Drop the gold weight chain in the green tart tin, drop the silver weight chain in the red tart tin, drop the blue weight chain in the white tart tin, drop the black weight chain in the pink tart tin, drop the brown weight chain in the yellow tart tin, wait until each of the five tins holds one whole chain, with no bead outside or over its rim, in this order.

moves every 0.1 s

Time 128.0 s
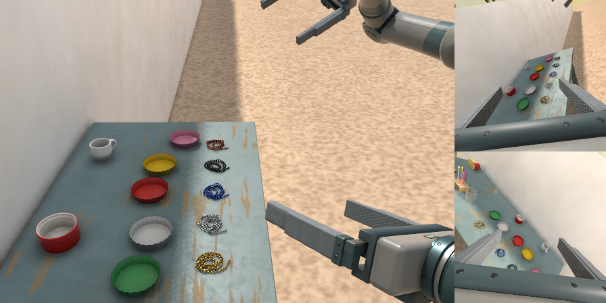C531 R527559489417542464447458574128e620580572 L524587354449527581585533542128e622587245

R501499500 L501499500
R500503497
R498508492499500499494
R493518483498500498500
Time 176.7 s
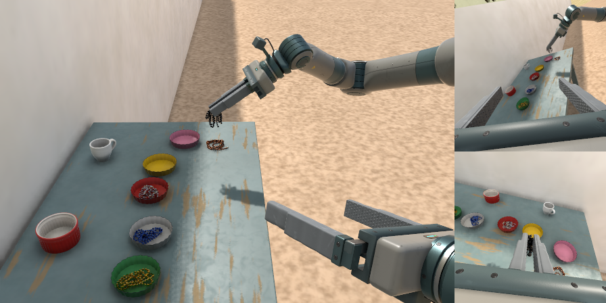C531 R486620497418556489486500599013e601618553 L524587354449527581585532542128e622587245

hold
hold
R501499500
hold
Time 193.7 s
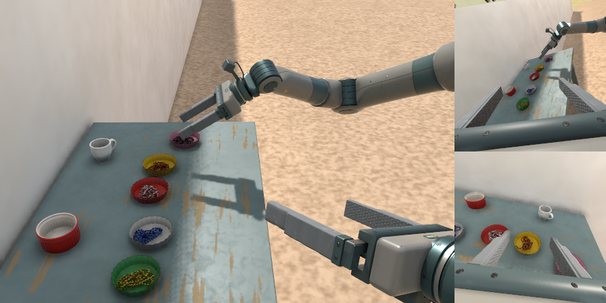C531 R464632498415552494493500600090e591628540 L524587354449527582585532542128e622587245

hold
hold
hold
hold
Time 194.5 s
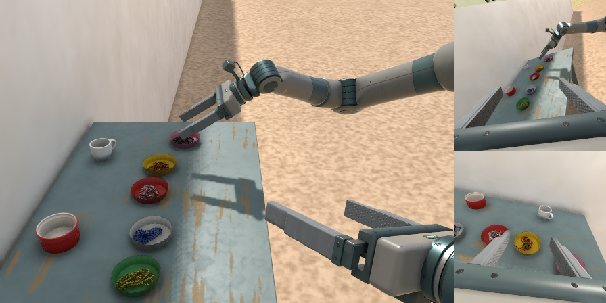C531 R464632498415552494493500600090e591628540 L524587354449527582585532542128e622587245

hold
hold
hold
hold
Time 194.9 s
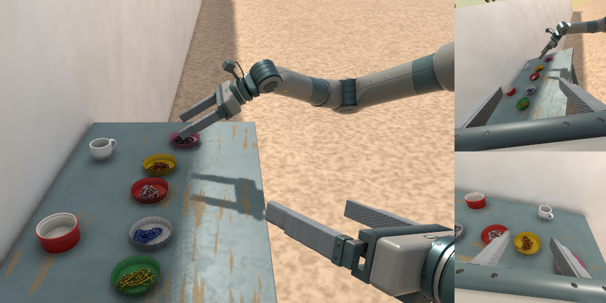C531 R464632498415552494493500600090e591628540 L524587354449527582585532542128e622587245

done
